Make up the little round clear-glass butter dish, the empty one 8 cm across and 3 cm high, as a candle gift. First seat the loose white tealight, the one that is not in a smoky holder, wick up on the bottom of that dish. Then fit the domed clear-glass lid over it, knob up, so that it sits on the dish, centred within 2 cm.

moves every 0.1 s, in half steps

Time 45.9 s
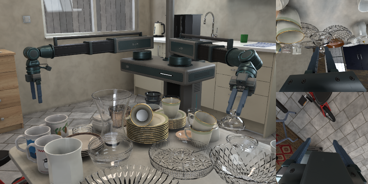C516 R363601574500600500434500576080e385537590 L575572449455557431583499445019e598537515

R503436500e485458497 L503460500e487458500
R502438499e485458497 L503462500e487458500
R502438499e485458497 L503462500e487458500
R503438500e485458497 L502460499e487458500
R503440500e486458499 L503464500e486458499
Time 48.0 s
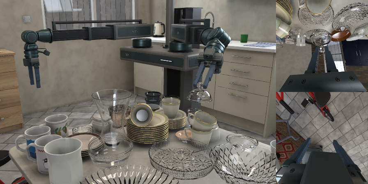C516 R363582574499600500434499576080e386518590 L545552455459555427587499450019e574518524

L401498522497492503500
L401498522496492501500
L404496522494492502500
L403496523495492504500
L404496525495492504500
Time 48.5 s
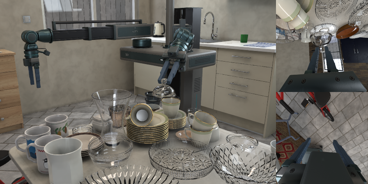C516 R363582574499600500434499576080e386518590 L517550461464551422591499458019e548518533

L405496526495492504500
L404494528495492504500
L405494529494490502500
L406494531495490504500
L406494533497490503500
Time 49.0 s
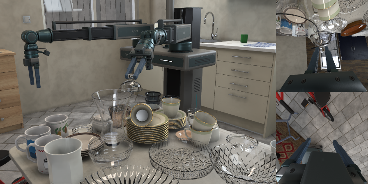C516 R363582574499600500434499576080e386518590 L490547469471547417594499467019e523518543

L407498535497490503500
L409498534498490501500
L409502534500492500500
L407504535501492502500
L407506535503492500500
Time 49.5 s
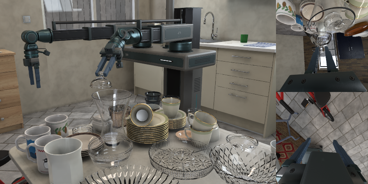C516 R363582574499600500434499576080e386518590 L463547479479546414597499475019e497518551

L410510535504494499500
L422510531506496501500
L436508527506496501500
L457506517
L475504510503500500500
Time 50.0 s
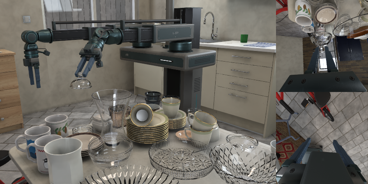C516 R363582574499600500434499576080e386518590 L445549486482550415598499479019e477518556

L489502506
L498500501
hold
hold
hold
R503496500 L503504500
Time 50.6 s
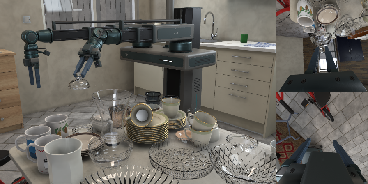C516 R363582574499600500434500576080e386518590 L444550487482550415598500479019e476518556

R503508500e482516500 L503514500500498500500e480516498
R503520500e482528500 L503526500e480528498
R502532499e483536498 L502538499e482536497
R502542499e482542497 L503550500e482542494
R503548500e483544498 L503556500e482544494
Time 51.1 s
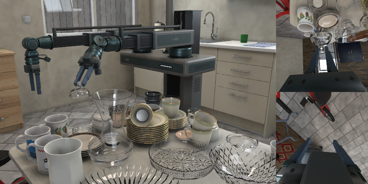C516 R363591574499600500434500576080e386527590 L443560487483551416598499480019e475527556

R503548500e483542498 L504552499e482542494
R503550500e483542498 L503550500e483542496
R502548499e483542498 L503546500e485542497
R500548500e483542498 L502546499e485542497
R503546500e483542498 L502546499e485542497
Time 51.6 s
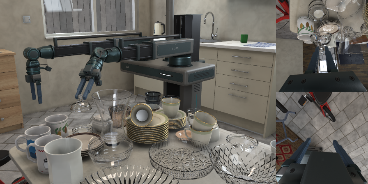C516 R363603574499600500434499576080e385539590 L444572487483552416598499480019e475539555

R503548500e484542500 L503546500e485542497
R503548500e483542498 L503548500e485542497
R503548500e483542498 L503548500e485542497
R502548499e483542498 L503546500e485542497
R502544499e483542498 L503544500e486542499
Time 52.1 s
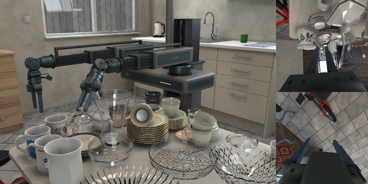C516 R363616574500600500434500576080e385552590 L444585487483552416598499480019e475552555

R503536500e485542497 L502536499e486542501
R503522500e486530499 L502522499e486530501
L503508500
hold
hold
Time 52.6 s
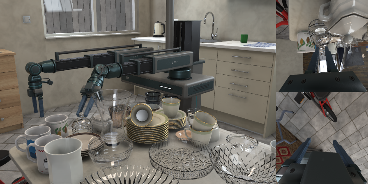C516 R364621574499600500434500576080e385558590 L444590487483550415598499480019e475558556

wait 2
L501504502502500499500
L500508503503502497500
L500510503504502499500
L502510499506500501500
L503506497
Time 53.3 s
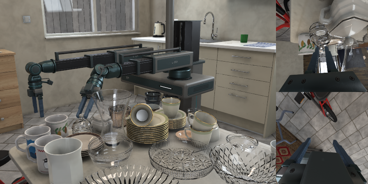C516 R364621574499600500434500576080e385558590 L443592487483554417598499479019e474558555

L503504500502500499500
L503502503
L504502505
L504502505501500502500
hold
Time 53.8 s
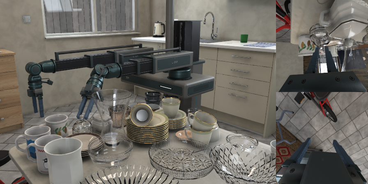C516 R364621574499600500434500576080e385558590 L443592488483555418598499479019e475558555

L503504497502500499500
L502504496
L502506496503500500500
L503506497503500500500
L503498500499500498500
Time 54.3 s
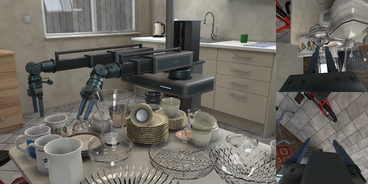C516 R364621574499600500434500576080e385558590 L443593487483556419598499479019e474558554

hold
L502498499500500500500
hold
hold
L503498500
L503500500500500500524
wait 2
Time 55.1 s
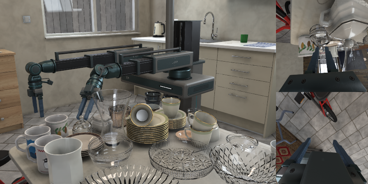C516 R364621574499600500434500576080e385558590 L443593487483556419598499479019e474558554

hold
hold
hold
hold
hold
L501496502498500501500
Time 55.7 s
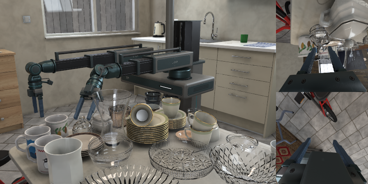C516 R364621574499600500434500576080e385558590 L443593488483556419598499479043e474558554

L502490506494500502500
L506482513491500502500
L508474522487500503500
L511468535485500504500
L512468549485500504500
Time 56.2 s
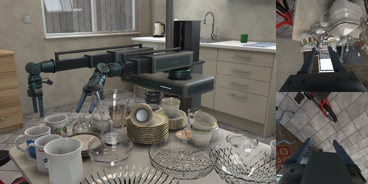C516 R364621574499600500434499576080e385558590 L445587494482547413598499479043e477558562

L514472561487500503500
L518480566491500502500
L516490560496500501500
L510496541
L508498522
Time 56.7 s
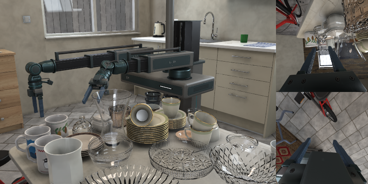C516 R364621574499600500434499576080e385558590 L448583509482541411598499479043e482558578

hold
hold
L502500499
hold
hold
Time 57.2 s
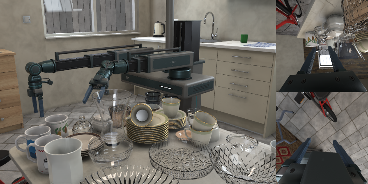C516 R364621574499600500434500576080e385558590 L448584509482541411598499479043e482558579

hold
hold
hold
hold
hold
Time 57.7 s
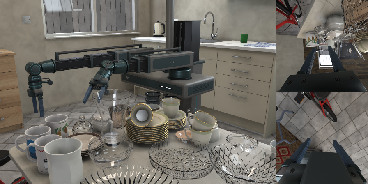C516 R364621574499600500434500576080e385558590 L448584509482541411598499479043e482558579

done
